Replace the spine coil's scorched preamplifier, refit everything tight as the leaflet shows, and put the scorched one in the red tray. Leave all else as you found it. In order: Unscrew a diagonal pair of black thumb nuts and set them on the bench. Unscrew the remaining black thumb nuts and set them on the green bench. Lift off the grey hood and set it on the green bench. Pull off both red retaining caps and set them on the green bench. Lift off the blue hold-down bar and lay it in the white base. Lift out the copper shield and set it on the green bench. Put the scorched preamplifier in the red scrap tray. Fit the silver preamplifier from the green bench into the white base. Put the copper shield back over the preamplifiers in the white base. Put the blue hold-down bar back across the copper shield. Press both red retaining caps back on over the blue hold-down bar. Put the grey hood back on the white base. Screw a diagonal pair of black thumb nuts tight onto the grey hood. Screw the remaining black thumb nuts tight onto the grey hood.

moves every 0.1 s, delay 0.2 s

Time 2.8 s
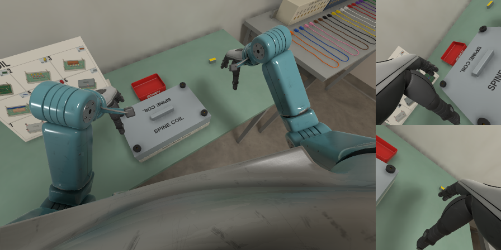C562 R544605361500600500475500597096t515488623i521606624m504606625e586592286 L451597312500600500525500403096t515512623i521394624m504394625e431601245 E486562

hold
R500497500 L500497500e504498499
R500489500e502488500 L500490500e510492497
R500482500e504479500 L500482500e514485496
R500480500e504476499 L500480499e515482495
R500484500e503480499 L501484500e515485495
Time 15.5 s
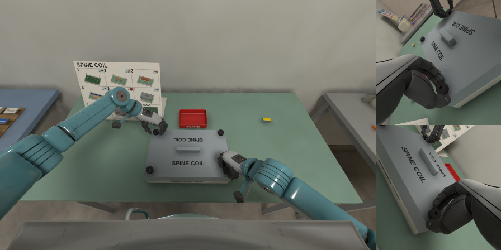C553 R540638300499600499468500595034t515522624i524571625m506571625e604597231 L467638345499600500400499506034t514478624i524429625m506428625e414578286 E500553

R500500499500513499500 L500499500499513501500
hold
L500500500
R500500500
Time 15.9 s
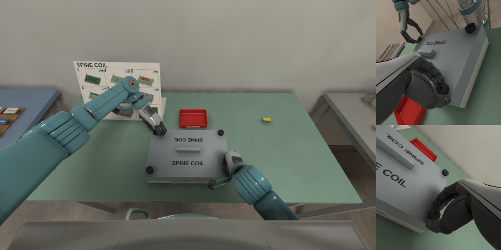C553 R540637300499600500517500599034t515522624i524571625m506571625e586606223 L467638344500600500415500553034t514478624i524429625m506428625e429571296 E500553

Rt500505500i500496500m500496500 Lt501494500i500505500m500505500
R501501500 L500500500500499500500
R501501500500499499500t500505500i500496500m500496500 L500500500500498500500i500506500m500505500
R500501500500498499500t500505500i500496500m500496500 L500500500500498500500t500501500i500506500m500505500
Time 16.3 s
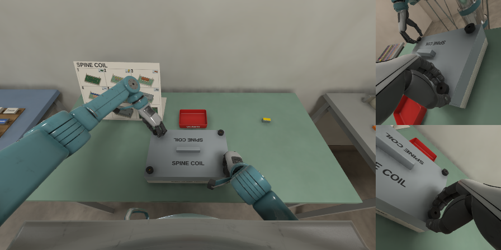C553 R540637300500600500517500599030t515524624i524569625m506569625e586606223 L467638344500600500415500553029t515475624i524431626m506431625e429571296 E500553

R500500500500497500500t500504500i500496500m500496500 L500500500500497500500t500501500i500506500m500505500
R500500500500497500500t500499500i500496500m500496500 L500500500500497500500i500506500m500505500
R500500500500495500500t500503499i499500500m500499500 L500500500500495500500i500500499m500505500
R500500500500492500500t500509498i499497499m500497499 L499501500500492500500t501493499i499504499m500502499
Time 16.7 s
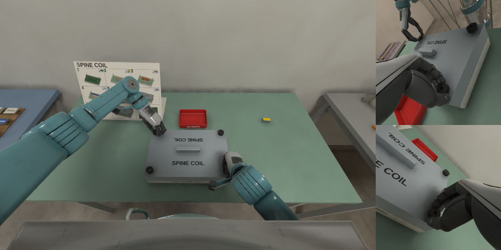C553 R541638300500600500514500599022t515528625i524565625m506565625e587605224 L467637345500600500413500550023t515475625i524437626m506436626e428572295 E500553

R500500500500480500500t501516495i499494498m500495497 L499501500500480500500t501487497i499506498m500504498
R499500500500462500500t501516495i499493498m500494497 L499501500500462500500t502482495i498509497m500506496
R499500500500450500500i499492498m500493498 L499501500500449500500m500507496
R499500500500446501500t501515496 L499500500500446500500i498509497m499509497
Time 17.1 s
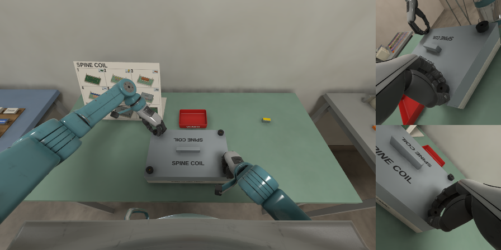C553 R541638300501600500492500600020t515530624i524565625m506564625e592603225 L467638345499600500405499530020t515473624i524438626m506437625e423574292 E500553

R499500500499446501500 L500500500501446499500e471517464
R500500500499447501500 L501500499501446499500e489527462
R500500500499447501500 L500500499501445499500e503531464
R500500500499446500500 L500500500500444500500
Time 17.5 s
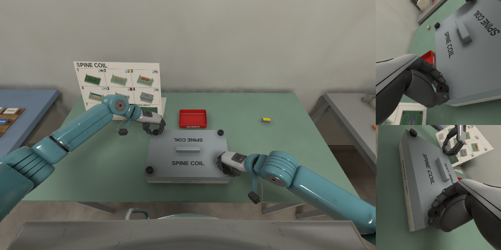C553 R540638300501600500424501565020t515529624i524564625m507563625e615589239 L467638345499600500411499455019t514472624i524439625m506438625e407582278 E500553

R500500500499444500500 L500500500501444500500
R500500499499443500500 L500500500501443500500
R499500499499443500500 L500500499501442500500
R499500499499443500500 L500500499500442500500e552517497
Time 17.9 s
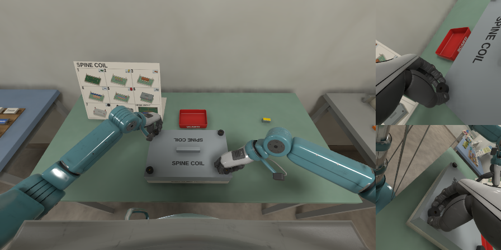C553 R541638300501600501400501492020t515530624i524565625m507563625e619579257 L467638345500600500470500405019t514472624i524439625m506437626e413594266 E500553

R499500499499443500500 L500500499500443501500e546505511
R499500499499443499500 L500499499500443501500e546498519
R500500499500452499500 L501499499500452501500
R500500499500473499500 L501499499500472501500
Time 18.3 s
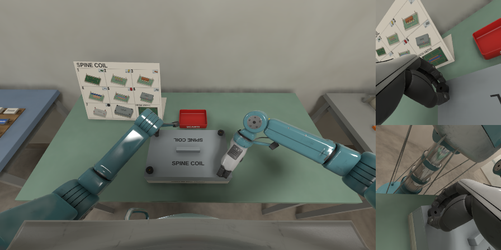C553 R540638300499600500437500422020t515530624i524565625m507563625e607579273 L467638345500600500549500413019t515472624i524439625m506438626e431601265 E500553

R500500499500491499500
hold
hold
R500500499500502500500t500509498i499496499m500496499 L501499499500502500500t501491498i499506499m500505498
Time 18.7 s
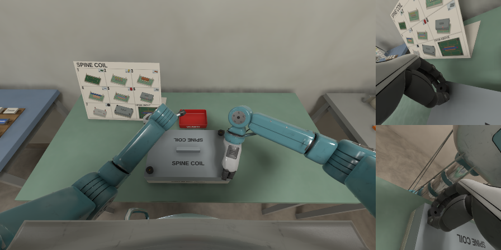C553 R541638300500600500467500405020t515530624i524564625m507563625e599579281 L467638345500600500576500435019t515472624i524439625m506438626e443600269 E500553

R500500499500504500500t500502500i500499500m500499500 L501499499500504500500t500498500i500501500m500501500
R500500499500508500500t500499500i500501500m500501500 L501499499500508500500t500501500i500499500m500499500
R500500499500514500500t500499500i500502500m500502500 L501500499500515500500t500501500m500499500
R500500499500530500500t500499500i500503500m500502500 L500500500500531500500t500502499i500499499m500498499
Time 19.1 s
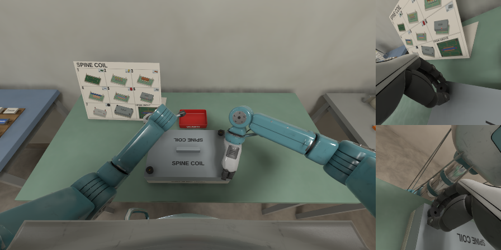C553 R540637300500600500463500407022t515528625i524565625m507564626e599579281 L467637345500600500573500432021t515473624i524437626m506437626e442600269 E500553

R500500499500546500500t501498500i500503500m500503500 L500500500499546500500t500503500i500498500m500498500e452498491
R501500499500555500500t501496500i500505500m500506500 L500500499499554500500t500506500i500492500m500492500
R501500500501557500500t501495499 L500500499499556499500t500504501i500492500m500494500
R500500501501557501500t500497500 L500500500500557499500t500501500i500495499
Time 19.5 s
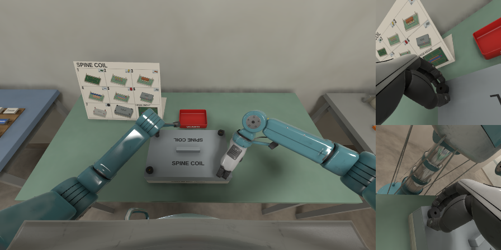C553 R540638300501600500423501436027t515525625i524568625m507567626e606580274 L467638345499600500531500405026t515476624i524435626m506434626e431600266 E500553

R500500501501556501500t500499500 L499500500500556499500
R500500500501554501500 L498500500499554499500m501500500
R499499500501552501500e506510462 L498500501499552499500
R499499500501551501500 L499499502499551499500e490471527
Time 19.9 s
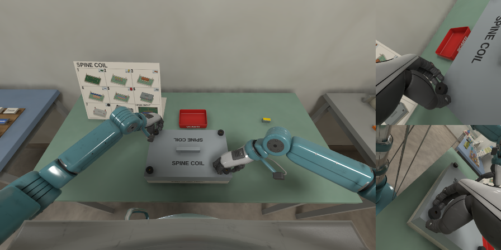C553 R541638300502600500401502511035t515522625i524571625m507571626e618579258 L467638344498600500452499412034t515478624i524429625m506429626e411592267 E500553

R499499500501551501500 L499499502499551499500
R499499500501553501500 L499499502499552499500
R500499501501556500500 L500499501499554499500
R501500501501557499500 L500499501500555499500
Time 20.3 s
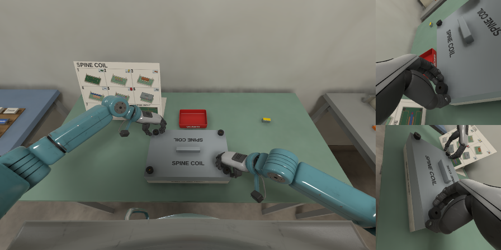C553 R540638299500600499434501575035t515522625i524571625m507571626e617586242 L467638344498600500405498468034t515478624i524428625m507429626e406581278 E500553

R501500501501556499500 L500499501500555499500
R500499500501543499500 L500499500499543500500
R500499499500522499500 L500498500499522501500
hold
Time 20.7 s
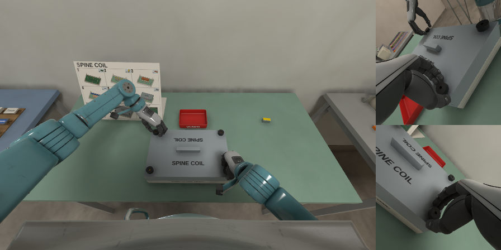C553 R540638300499600500506500600035t515522625i524571625m507571626e596602227 L467638345501600501410500543034t515478624i524428625m507429626e422574292 E500553

hold
hold
Rt500504500i500497500m500496500 Lt500498500i500501500m500504499
R500500501501499500500t500506500i500495500m500494500 L500501500500499500500t500496500i500503500m500506499
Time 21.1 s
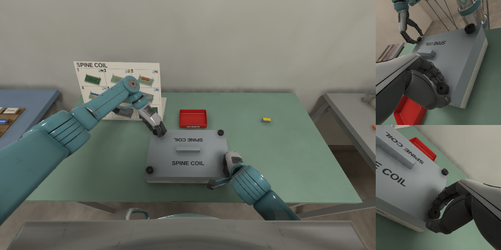C553 R541637300500600500517500598035t515522625i524571625m507571626e588605225 L467637344500600500415500553034t515478624i524428625m507429626e429571296 E500553

R500500501501498500500t500506500i500495500 L500501500500498500500m500505500
R500501500500498500500t500505500i500495500m500494500 L500500500500497500500t500496500i500503500m500504500
R499500500500497500500t500505500i500495500m500494500 L500500500500497500500t500497500i500503500m500504500
R500500500500496500500t500500499i500495500m500499500 L500500500500496500500t500497500i500503500m500505500
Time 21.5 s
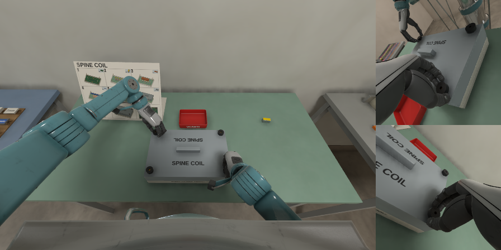C553 R540638300500600500516500599024t515527625i524567625m507566626e588605225 L467638344500600500414500551027t515474624i524431625m507434625e429571296 E500553

R500500500500494500500t500500499i500497500 L500500500500494500500t500501500i500503500m499500500
R500501500500488500500t500508498i499497499m499495498 L500500500500488500500i500503500
R499501500500471500500t500513497i499496498m499492497 L499501500500471500500i500503500m500499499
R500500500499454500500t500514497i499496498 L500501500500455500500i500501500e455517468
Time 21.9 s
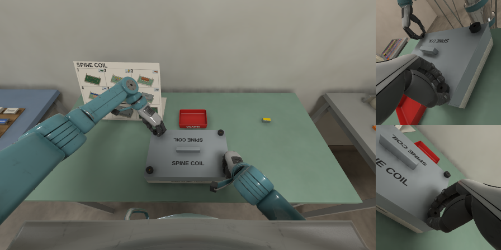C553 R540638300500600500508500600023t515527624i524563626m507565626e590604226 L467637345499600500410499544024t515474624i524435625m506435626e426572295 E500553

R500500500499446500500i499496499 L500500499501446500500t500494499m500503499
R500500500499444501500t500515496i499495499m500492497 L500500499501444499500t501488497i499503499m500506498
R500499500500446501500t500516496i499494499m500491497 L500500500501446499500t501484496i499506498m500508497e475515467
R501499500500450501500t500517495 L500500500500449499500m500509497
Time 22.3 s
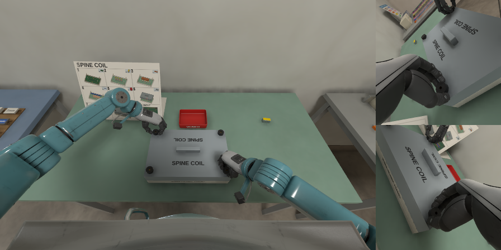C553 R540638300501600500446501584019t516529624i523563625m506564626e609594235 L467638344498600500402498481022t515472624i524436625m506435625e411578284 E500553

R501500501499450501500i499494498 L501500500501449499500
R500500501499448500500 L501499500501448500500
R500500501500446500500 L500499501501446500500
R500500501500444501500 L500499501501444500500m499510497
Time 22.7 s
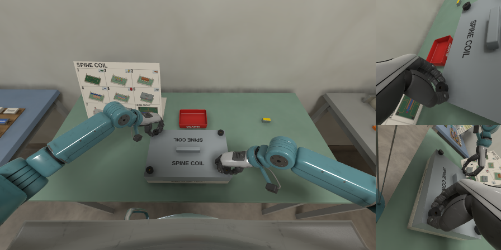C553 R540638300501600500403501525019t516529624i523563625m506564626e620580251 L467638344499600499441499419019t515470624i524437624m507435625e405585272 E500553

R499500501499443501500 L500499501501443500500
R499500501499443500500 L500499501501443501500
R499499501500443499500t498516495 L500499500500443501500
R499499501500443499500 L500499500500443501500
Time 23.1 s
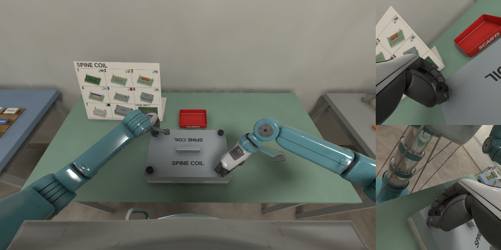C553 R541638300500600500410500457019t517530624i523563625m506564626e613578267 L467638345501600500506500400019t515471624i524437624m507436625e418596267 E500553

R499499501499457499500 L500499500500457501500
R498499500499479500500 L500499499500479501500
R498499500500494500500 L500499499500495501500
Lt501492498i499502500m500507497
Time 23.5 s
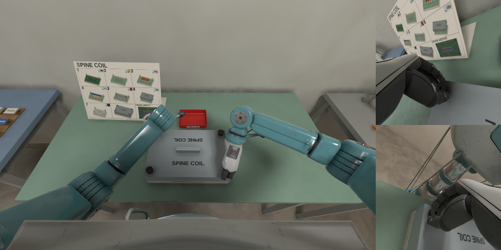C553 R541638300500600500465500406019t516530624i523563625m506564626e600578281 L467638344501600500575500434019t515471624i524437624m506436626e440599269 E500553

Lt501491498
Rt498511497i500495499m500493498 Lt500493499m500505498
R498500500500502500500t499503499i500499499m500498499 L500499500500502500500t500498499i500501499m500502499
R498500500500504500500t500499500i500501500m500501500 L500499500500505500500t499500500i500500499m499500500
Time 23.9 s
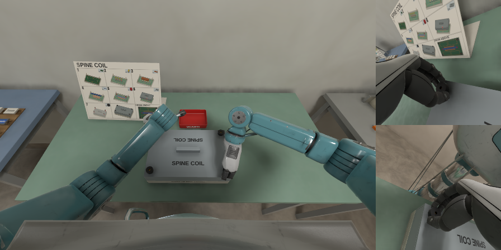C553 R541638300500600500467500406019t516530624i523563625m506564626e599578282 L467638344500600500576500435020t516471624i524436625m507436626e442599270 E500553

R499500500500508500500t500499500i499502500m500501500 L500499500500509500500t500501500i500499500m500499500
R499500500501516500500t500499500i499502500m500502500 L500500500500515500500t500502500i500498500m500498500e482500498
R499500500501532500500t500498500i500502500m500502500 L500500499500532500500t500502500i500497500m500497500
R499500500500547500500t499494500i500506500m500507500 L500500499499547500500t499505500i500495500m500494500
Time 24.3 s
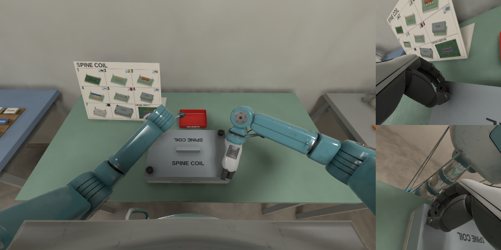C553 R540638300500600500459500409023t517527625i523565625m506565626e600578281 L467637345500600500569500428023t516473624i524435625m507434626e440599269 E500553

R500500500500555500500i500507500m500506499 L499501499499555500500t499505500
R501500500500556500500i500504500m500504499 L500500500499557499500t499503500i500497501
R501500500500556501500t499499500 L500500500500557499500t500501500i500498501e450475505
R500500500500556501500 L500500500500556499500m500500499
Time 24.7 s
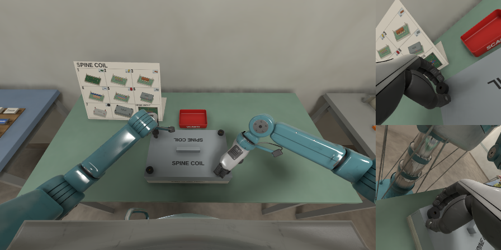C553 R540638300501600500411501455034t516522625i523571625m506571626e610579270 L467638345499600500509500400033t515478624i524431625m507429626e423598266 E500553

R500500499501554501500m500499500 L499500499499554499500
R499500499501552501500t500501500 L499499500499552499500
R499500500501550500500 L499499501499550499500
R499500500501550500500 L499499502499549499500
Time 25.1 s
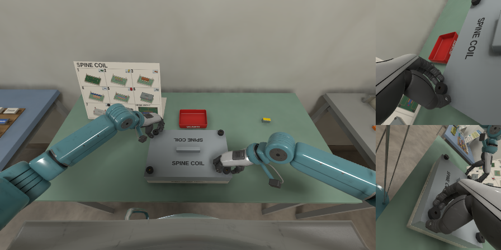C553 R541638300501600500405501531035t515522625i523571625m506571625e620578255 L467638344498600500435499424034t515478624i524429626m507429625e406587271 E500553

R500500501501552500500 L500499502499551498500
R500499501501554500500 L500499501499554498500
R501499501501556500500 L501499501500555499500
R501500500501556499500 L501500501500555500500
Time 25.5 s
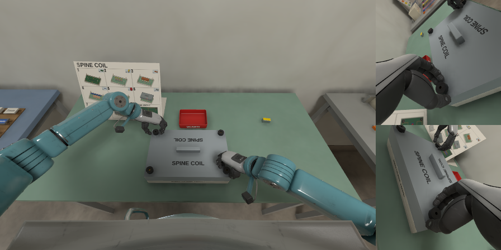C553 R540638300500600499450500587034t515522625i523571625m506571625e615589240 L467638344499600500401499487034t515478624i524429626m507428625e408579281 E500553

R501500499500544499500 L501499500500543500500
R500500499500522499500 L500498500499522500500
hold
R500500500500501499500
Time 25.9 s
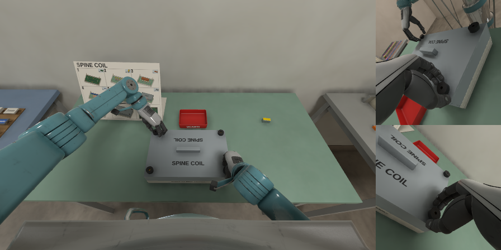C553 R540637300499600500516500599034t515522625i523571625m506571625e592604228 L467637344501600500414501551034t515478624i524429626m507428625e427572295 E500553

R500500500
hold
Rt500503500i500498500m500497500 Lt500497500i500504500m500502500
R500501500500499500500t500506500i500495500m500495500 L501501500t500495500i500506500m500504500
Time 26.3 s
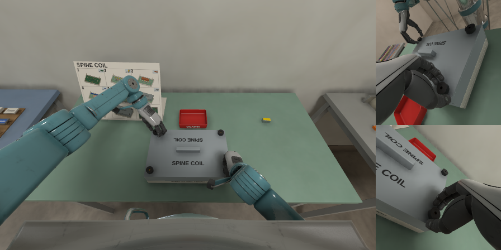C553 R540637300500600500518500598034t515522625i523571625m506571625e590605228 L467637345500600500415500553034t515478624i524429626m507428625e429570296 E500553

Rm500495500 L501501499501499501500t500495500i500506499
R501500500500498500500t500505500i500495500m500495500 L500501500501498501500t500496500i500506499m500504500
R500500500500498500500t499500500i500495500m500495500 L499500500500498500500t500501500i500505500m500504500
R500500500500497500500i500495500m500498500 L500500500500497500500i500499500m500504500
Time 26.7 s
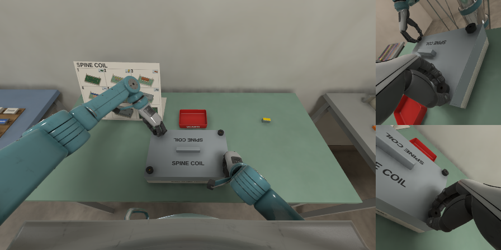C553 R540638300500600500517500599025t515527625i523567625m506566625e590604228 L467638344499600500415499552025t515474624i524435625m507432625e429571296 E500553

R500500500500496500500i500497500m500500499 L500500500500496500500m500504500
R500500499500493500500t500509498m500497499 L500500500500494500500m500504500
R500500499500488500500t501515496i499496498m500494498 L500500500500488500500t500497500i500502500m500501500
R500500500500471500500t502518495i499493497m500492497 L499501500500471500500t501491498i499505499m500502498e466511481
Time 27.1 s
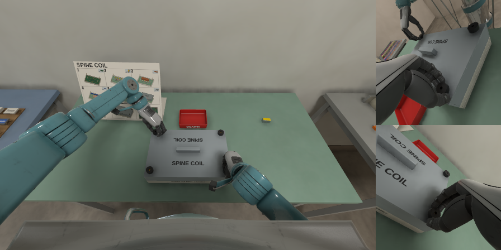C553 R540638300500600500511500599023t515526625i524564626m506565625e592604228 L467638344499600500412499548024t515475624i524435625m507436625e427572295 E500553

R500500500500455500500 L499501500500455500500t501486496i499508498m499505497
R500500500500448500500i499492498m500492497 L499500499500448499500t502485496i499508498m499506498
R499500500499448500500 L500500499501448499500
R499500500499450501500 L500500499501449499500i499508498m500506498e474512469
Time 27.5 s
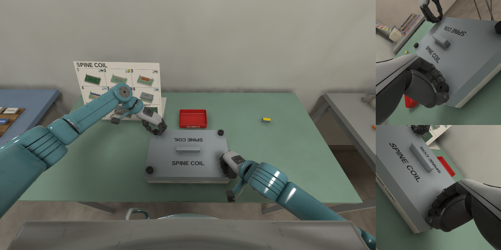C553 R540638300501600500464500593020t516529624i524564625m507564625e605597233 L467638345498600500400498502019t514472624i524437625m506437624e415575288 E500553

R500500500499452501500 L501500498500451499500
R500500500500452501500 L501500498500452499500
R500500500500451500500 L501500499501451500500
R500500499499449500500 L501500499501449500500
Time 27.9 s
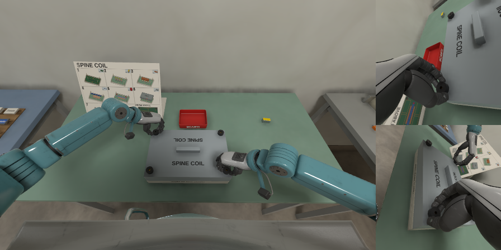C553 R541638300501600500412501547020t516529624i524564625m507563625e620581248 L467638345499600499424499436019t513471624i524437625m506437625e404581276 E500553

R500500499499446500500 L501500499501446500500
R500500499499444500500 L501499499501444500500
R499500499499443500500 L501499500501443500500t505487497i498508498
R499500499499443500500 L502499500501442501500
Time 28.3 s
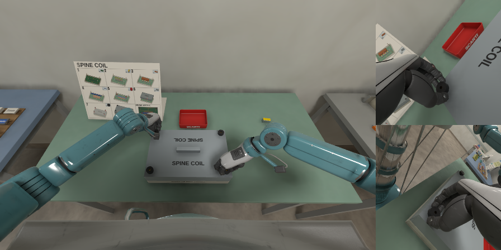C553 R541638300501600501403501474020t517529624i524564625m507563625e618576263 L467638345500600500488500401019t513471624i524437625m506437625e410591269 E500553

R500500499500444500500 L502499500500443501500
R500500499500451500500 L502499500500450501500
R500499499500471499500 L502499499500470501500
R500500499500489499500t499517495m499494498
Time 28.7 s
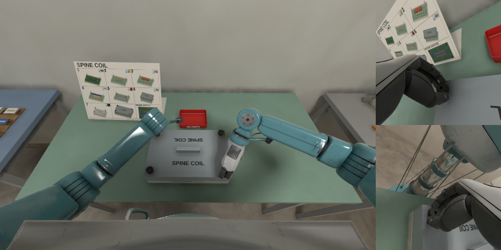C553 R541638300499600500452500412020t517529624i524564625m507563625e604577278 L467638345500600500563499423019t514472624i523437625m506438625e432599269 E500553

hold
L502499500
R500500500500501500500t500515496i499493498m500495498 Lt503488497m500505498
R499500500500502500500t500507498i500497499m500498499 L502499500500501500500t502494499i500504499m500502499
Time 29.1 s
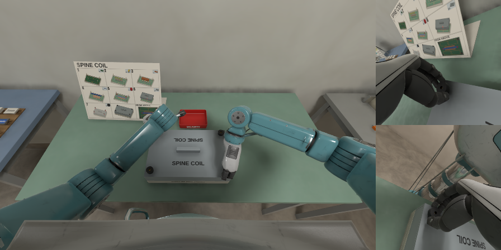C553 R541638300500600500468500405020t516529624i524564625m506563625e599577283 L467638344500600500576500435019t515471624i523437626m506438625e440598271 E500553

R500500499500504500500t500499500i500501500m501500500 L502499500500503500500t500501500i500499500m500499500
R500500499500507500500t500499500m500501500 L502499500500507500500t500501500i500499500
R500500500500511500500t500499500i500502500m500502500 L501500500500512500500t500502500i500498500m500499500e486500499
R500500500501525500500t500499500i500503500m500502500 L501500500500526500500t500502500i500498500m500498500
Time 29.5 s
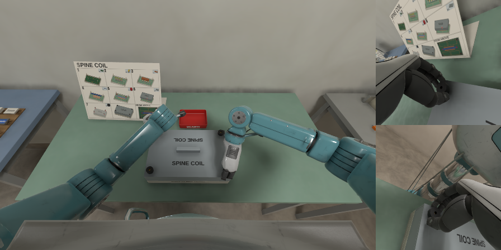C553 R541638300500600500465500406023t516527625i524564625m506564625e599577282 L467638344500600500574500433021t514472624i524435626m506436625e440598271 E500553

R500500500501543500500t500497500i500504500m500504500 L501500500500543500500t500504500i500497500m500496500
R501500499500553500500t500495500i500505500m500506500 L500500499499553500500t500505500i500495500m500493500
R501500499500556501500t500497500 L500500499499556500500t501503500e446484497
R500500500500557501500 L500500500499556499500m500497500
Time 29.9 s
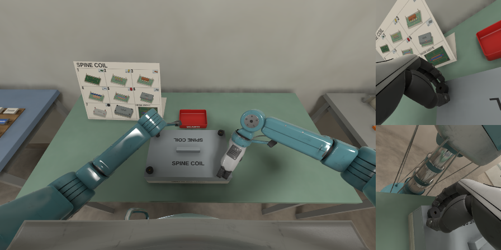C553 R540638300501600500427501431028t515524625i524568625m506567625e606578276 L467638344499600500536501407028t514475624i524432626m506433625e429598268 E500553

R500500501501557501500 L499500500499556499500
R500500501501554501500 L499500500499554499500
R499499500501551501500e508510462 L498500500499551499500
R499499499501549501500 L498500501499549499500e488471523
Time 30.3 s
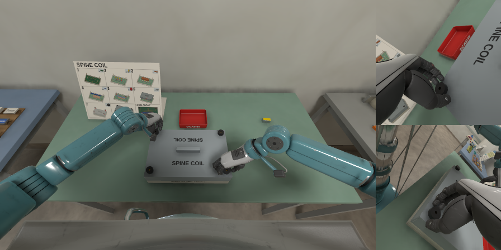C553 R541638300501600500400501506034t515522625i524571625m506571625e619577260 L467638344499600500457499410034t515478624i524429626m506429625e409590269 E500553

R499500500501548500500 L498500502500548499500
R500500501501548500500e479532462 L499499502500547499500
R500499501501551500500 L500499501499550499500
R500500500501555500500 L500499501499554500500
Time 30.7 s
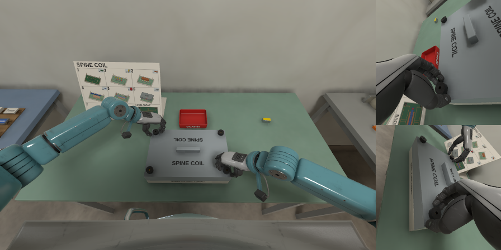C553 R540637300501600499427501569034t515522625i524571625m506571625e619583246 L467638344499600500409499459034t515478624i524429626m506429625e403579278 E500553

R500500501501556500500 L501499501499556500500
R501499501501553499500 L501499501499553500500
R501499500500535499500 L501499500499535500500
R500500499500515499500
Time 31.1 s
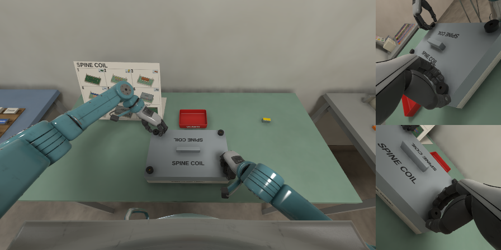C553 R540638300499600500486500599034t515522625i524571625m506571625e601600230 L467638345499600501403499524034t515478624i524429626m506429625e418574291 E500553

hold
L499500500500500501500
hold
Rt500507500i500495500m500495500 Lt500495500i500507499m500505500
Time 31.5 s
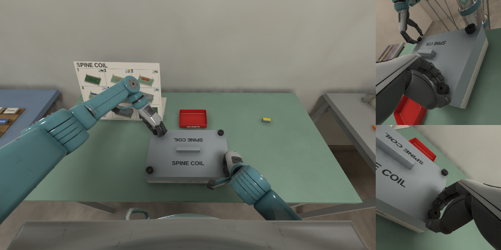C553 R540637300500600500518500598034t515522625i524571625m506571625e589605227 L467637344500600500415500553034t515478624i524429626m506429625e429570297 E500553

R500500500500499500500
Rt500507500i500495500m500495500 L500500500500499500500t500495500i500506500m500505500
R500500500500498500500t500505500i500495500m500495500 L500500500500498500500t500496500i500504500m500505500
R500500500500497500500t499500500i500495500m500495500 L500500500500497500500t500501500i500504500m500505500
R500500500500497500500t500503499i500499499m500499499 L500500500500497500500i500501500m500505500
